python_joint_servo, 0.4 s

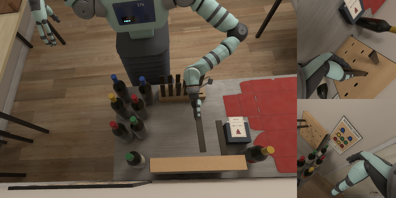R joints 11 143 31 106 157 -87 64, 329 -237 686, 0 0 -100, 100 0 0, 81, tips 13 -10 103, 18 89 104, 3 90 105. L joints 36 60 -57 114 11 -67 -78, 543 261 304, 97 -2 26, -26 -3 97, 5, tips 13 -31 105, 18 -48 105, 3 -48 105. Torso joints 404. Base. Camera 797 129 1140, -39 -10 -91, 2 99 -12
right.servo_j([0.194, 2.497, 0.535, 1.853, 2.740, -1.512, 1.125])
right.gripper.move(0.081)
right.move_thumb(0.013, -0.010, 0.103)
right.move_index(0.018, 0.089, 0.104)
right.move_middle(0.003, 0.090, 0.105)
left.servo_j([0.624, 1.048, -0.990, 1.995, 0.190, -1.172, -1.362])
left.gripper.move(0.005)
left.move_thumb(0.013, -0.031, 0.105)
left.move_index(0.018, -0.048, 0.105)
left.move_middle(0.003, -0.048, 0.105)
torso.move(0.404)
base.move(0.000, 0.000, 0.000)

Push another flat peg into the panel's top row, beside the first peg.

right.servo_j([0.196, 2.496, 0.534, 1.853, 2.741, -1.513, 1.126])
left.servo_j([0.642, 1.035, -0.994, 1.959, 0.188, -1.149, -1.371])
left.gripper.move(0.000)
left.move_thumb(0.013, -0.038, 0.103)
left.move_index(0.018, -0.045, 0.104)
left.move_middle(0.004, -0.046, 0.105)
